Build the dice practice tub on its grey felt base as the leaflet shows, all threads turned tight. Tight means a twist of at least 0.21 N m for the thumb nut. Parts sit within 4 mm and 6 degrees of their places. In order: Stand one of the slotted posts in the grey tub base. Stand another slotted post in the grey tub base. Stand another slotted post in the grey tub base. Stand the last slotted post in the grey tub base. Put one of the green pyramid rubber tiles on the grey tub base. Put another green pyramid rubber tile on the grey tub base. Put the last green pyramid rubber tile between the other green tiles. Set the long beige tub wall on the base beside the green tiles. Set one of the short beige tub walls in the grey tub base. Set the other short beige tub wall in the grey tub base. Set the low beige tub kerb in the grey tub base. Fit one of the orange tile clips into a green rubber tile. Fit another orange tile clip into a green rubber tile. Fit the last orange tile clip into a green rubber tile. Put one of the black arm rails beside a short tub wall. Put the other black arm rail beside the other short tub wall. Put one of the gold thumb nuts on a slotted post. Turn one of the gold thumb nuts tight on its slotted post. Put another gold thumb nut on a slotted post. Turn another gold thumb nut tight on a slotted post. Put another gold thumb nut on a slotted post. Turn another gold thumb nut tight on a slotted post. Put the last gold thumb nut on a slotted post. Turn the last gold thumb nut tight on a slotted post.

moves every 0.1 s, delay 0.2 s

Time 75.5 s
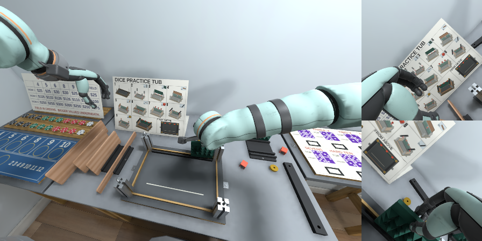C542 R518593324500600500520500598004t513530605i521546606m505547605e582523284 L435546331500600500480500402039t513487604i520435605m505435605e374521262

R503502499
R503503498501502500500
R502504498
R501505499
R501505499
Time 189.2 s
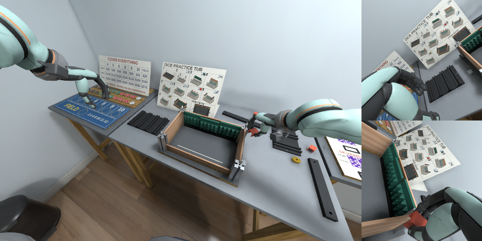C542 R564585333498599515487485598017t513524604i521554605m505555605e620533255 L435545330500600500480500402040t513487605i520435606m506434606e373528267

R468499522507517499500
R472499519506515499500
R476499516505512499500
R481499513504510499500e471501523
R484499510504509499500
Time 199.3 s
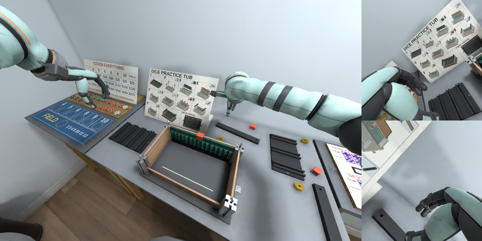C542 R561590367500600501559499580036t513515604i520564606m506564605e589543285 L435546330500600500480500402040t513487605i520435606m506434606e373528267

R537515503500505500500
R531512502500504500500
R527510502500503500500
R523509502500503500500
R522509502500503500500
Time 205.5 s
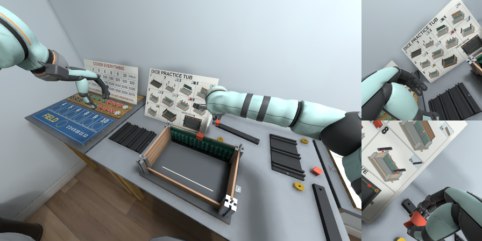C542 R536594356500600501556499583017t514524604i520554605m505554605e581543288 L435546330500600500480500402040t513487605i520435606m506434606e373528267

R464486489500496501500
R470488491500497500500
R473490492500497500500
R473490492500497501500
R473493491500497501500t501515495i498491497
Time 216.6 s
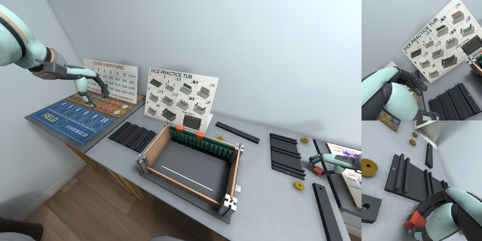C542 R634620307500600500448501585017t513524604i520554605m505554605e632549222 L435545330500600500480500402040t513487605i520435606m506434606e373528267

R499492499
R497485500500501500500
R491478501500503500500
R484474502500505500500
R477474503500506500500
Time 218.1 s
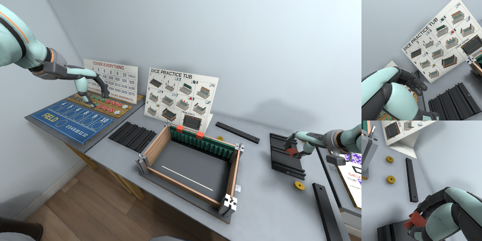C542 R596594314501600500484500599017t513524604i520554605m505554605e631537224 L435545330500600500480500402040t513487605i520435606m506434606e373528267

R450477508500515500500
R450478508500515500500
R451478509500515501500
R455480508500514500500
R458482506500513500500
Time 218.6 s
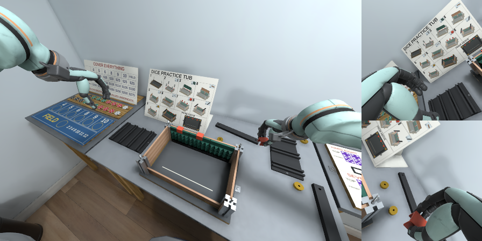C542 R568584320500600500514500599017t513524604i520554605m505554605e625539247 L435546331500600500480500402040t513487605i520435606m506434606e373529268

R460485505501513500500
R462490505501512500500
R464501506500511501500
R468513505500510501500
R480523503500507500500
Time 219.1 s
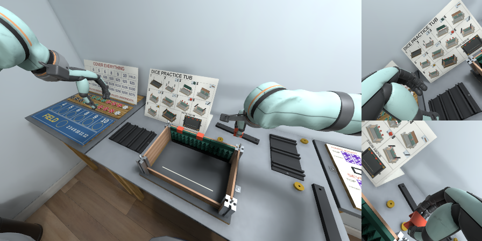C542 R546577324501600500537500593017t513524604i520554605m505554605e608532270 L435546331500600500480500402040t513487605i520435606m506434606e373528267

R492527501
R498523499
R501516498
R501508498
hold
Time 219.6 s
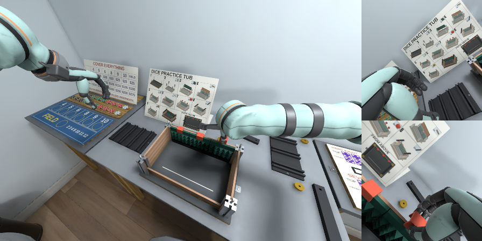C542 R538589326501600500545500589017t513524604i520554605m505554605e597535279 L435546330500600500480500402040t513487605i520435606m506434606e373528267

hold
hold
hold
hold
R502498498
R502499498500501500500
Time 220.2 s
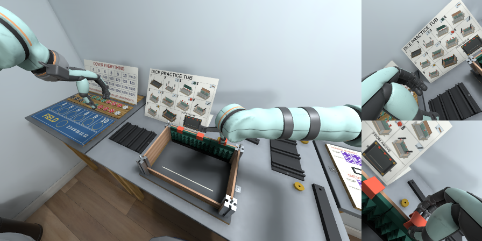C542 R538591326500600500545500590017t513524604i520554605m505554605e597537280 L435546331500600500480500402040t513487605i520435606m506434606e373528267

Rt501515495i499491497
R501498499
R501498499
hold
R501499499501500501500
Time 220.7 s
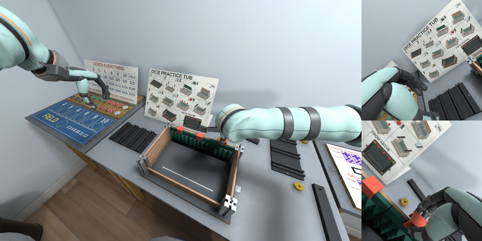C542 R538591326500600500545500589017t513524604i520553605m505554605e597536280 L435546331500600500480500402040t513487605i520435606m506434606e373528267

R502500500502499501500
R502501500502499501500
R501503500
R501504500
R501504499
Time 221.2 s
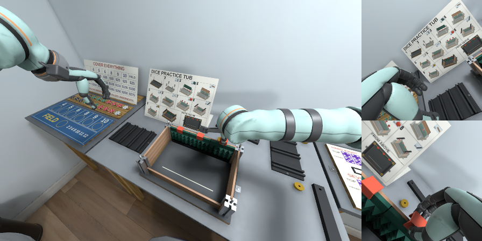C542 R538592326499600502544499590017t513524604i520553605m505554605e598538279 L435546331500600500480500402040t513487605i520435606m506434606e373528267

R501504498
R501505499
R501505499
R500504499
R500503499
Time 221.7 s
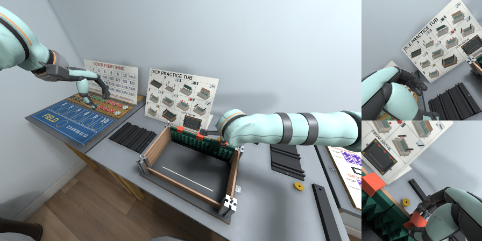C542 R539595326499600502545499590017t513524604i520553605m505554605e599540279 L435546331500600500480500402040t513487605i520435606m506434606e373528267

hold
R501499498
hold
hold
Rt501508498i499496499m500497499
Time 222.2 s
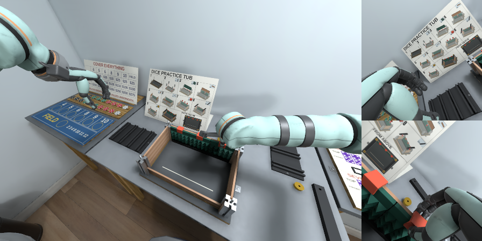C542 R538596326499600502544499590017t513523604i520553605m505554605e598541279 L435546331500600500480500402040t513487605i520435606m506434606e373528267

Rt500499500i500499500m500499500
Ri500501500m500501500
Rt500499500i500502500m500502500
Rt500499500i500503500m500503500
Rt500498500i500503500m500503500
Rt500495500i500505500m500505500
Rt500497500
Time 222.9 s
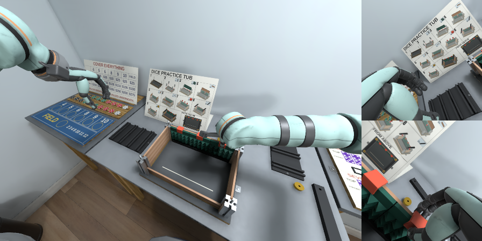C542 R538596326499600502545499590022t512521604i520556605m505556605e598541279 L435546331500600500480500402040t513487605i520435606m506434606e373528267

hold
Ri500502500
R501495499
R501490499
R502483501
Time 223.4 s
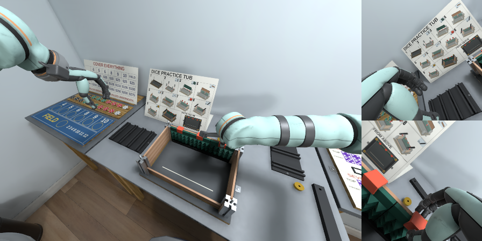C542 R538596326499600502545499590030t512518604i520561605m505561605e598540279 L435546331500600500480500402040t513487605i520435606m506434606e373528267

R505476504501501500500
R511478510500502500500t500494500i500506500m500507500
R518486518500503500500t500493500
R523495523500504500500
R524502525500504500500
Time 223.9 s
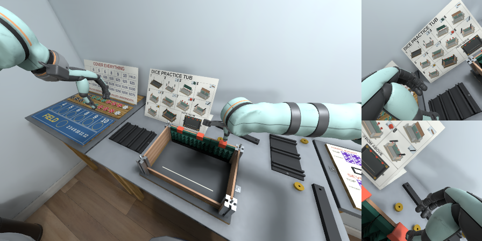C542 R542587330499600502546499589035t512516604i520564605m505564605e600536278 L435546331500600500480500402040t513487605i520435606m506434606e374528267

R523506525500504500500i500501500
R524509525500504500500
R524511526500504500500
R525513527501504500500
R526515527501504499500
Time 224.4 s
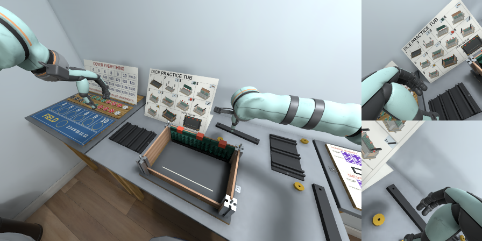C542 R555590344499600501553500585044t512511604i520567605m505567605e602540277 L435546331500600500480500402040t513487605i520435606m506434606e373528267

R526518527500504499500
R524521525500504500500
R520525522501503500500
R516528517501502500500
R510528510501502500500
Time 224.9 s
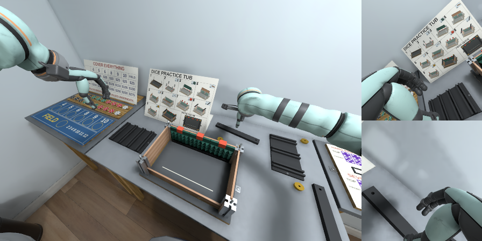C542 R569602361500600500560501580044t512511604i520567605m505568605e598550280 L435546331500600500480500402040t513487605i520435606m506434606e373528267

R505525504
R501519500
R500510499
hold
R500500498
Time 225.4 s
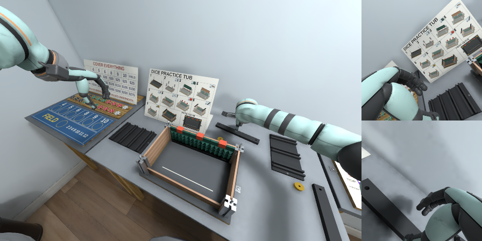C542 R572614364500600500561500579044t512511604i520567605m505568605e596557281 L435546330500600500480500402040t513487605i520435606m506434606e373528267

hold
hold
hold
R501501499
R500506499
R500510499
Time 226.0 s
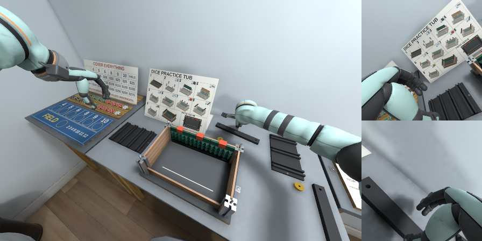C542 R572615364500600500561500579044t512511604i520567605m505568605e596558281 L435546330500600500480500402040t513487605i520435606m506434606e373528267

R500512499t500503500i500498500m500498500
R501512498500500499500t501505500
R501509498t500502500
Rt501505500i500497500m500498500
R500500499t500499500i500499500m500499500
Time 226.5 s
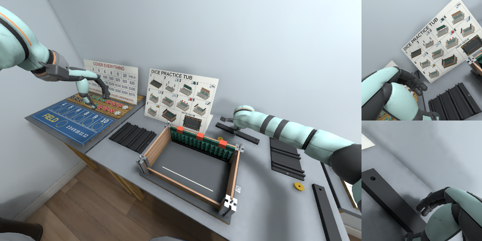C542 R572622364501600500561500579039t513514604i520566605m505566605e594561281 L435546330500600500480500402040t513487605i520435606m506434606e373528267

Rt500502500i500498500m500498500
Rt500504500i500495500m500496500
Rt500504500m500496500
Rt500504500i500495500m500496500
Rt500503500i500495500m500496500
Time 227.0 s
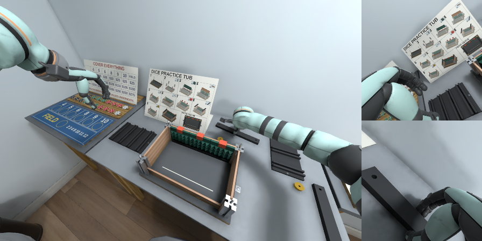C542 R572622364501600500561499579031t513518604i520561605m505562605e594562281 L435546330500600500480500402040t513487605i520435606m506434606e373528267

Rt500503500i500495500m500496500
Rt500498500i499500500m500496500
Rt500499500i500499500m500501500
Rt500508499i499496499m500498499
Rt501516497i499492498m500495498
Rt502520495i499490497m500492497
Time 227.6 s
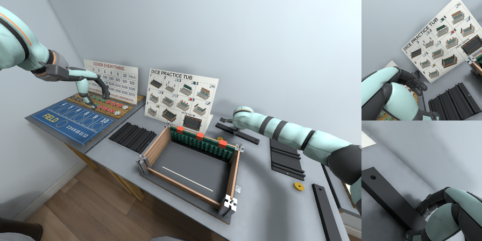C542 R572622364501600500561499579029t513517604i520558606m505558605e594562281 L435546330500600500480500402040t513487605i520435606m506434606e373528267

Ri499489497m500492497
Rt502518495m500491497
hold
Ri498489497
R501497498
R501492498
R500485499
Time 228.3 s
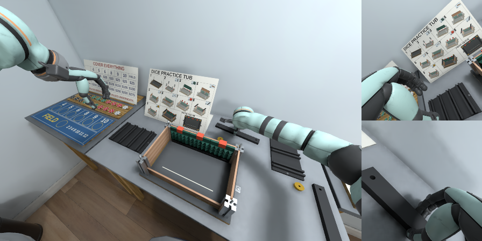C542 R572622364501600500561499579025t513520604i520557605m506557605e594562281 L435546330500600500480500402040t513487605i520435606m506434606e373528267

R500476499
R501468499
R501460498
R500454498
R500453498e502475501
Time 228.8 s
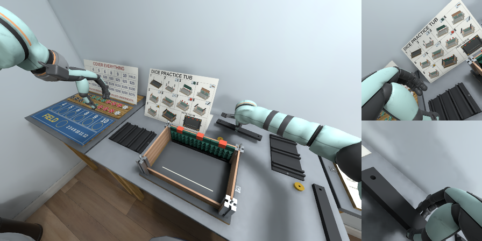C542 R572611364501600500561499579025t513520604i520557605m506557604e596555280 L435546330500600500480500402040t513487605i520435606m506434606e373528267

R499455497500499500500e502476499
R494459491500495500500e505480496
R490463485500492500500
R486475479500489500500
R482487474500487500500
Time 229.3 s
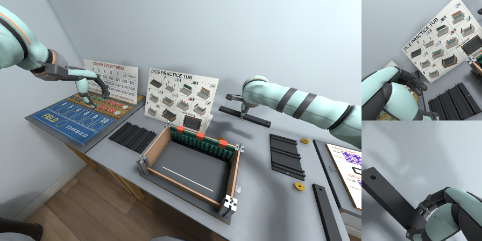C542 R570587361500600501557499582025t513520604i520557605m506557604e600542278 L435546330500600500480500402040t513487605i520435606m506434606e373528267

R478494471499484500500
R476497470499483500500
R474498472499482501500
R471498475499482501500
R468498478500482500500
